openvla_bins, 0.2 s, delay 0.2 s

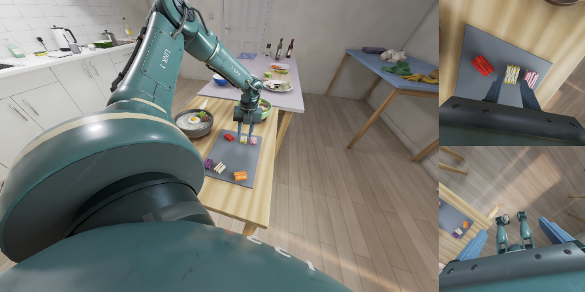R 349 24 140, 0 73 68, 60 55 -59, 110. L 114 -57 657, 0 73 68, 99 10 -11, 37. Base. Head 53 43. Camera 463, 0 -73 -68

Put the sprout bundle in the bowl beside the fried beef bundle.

128 128 128 128 128 128 255 128 130 130 128 128 128 86 128 128 128 128 128
